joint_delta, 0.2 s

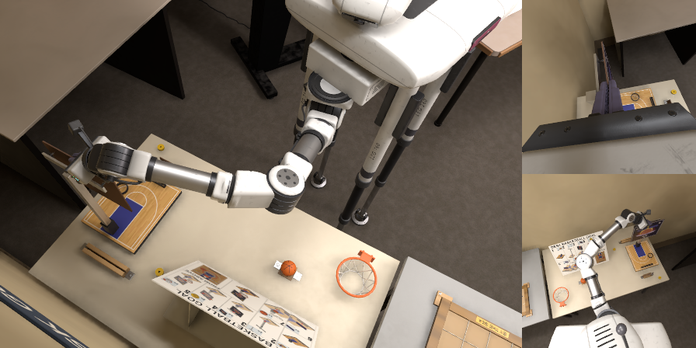R joints -27 104 79 76 58 55 25, 856 -297 393, 23 -76 -61, -96 -29 0, 3. Torso joints 659. Base. Camera 904 382 1220, -37 -35 -86, -72 70 2

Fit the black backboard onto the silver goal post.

R507496499480498508513497 B500500500
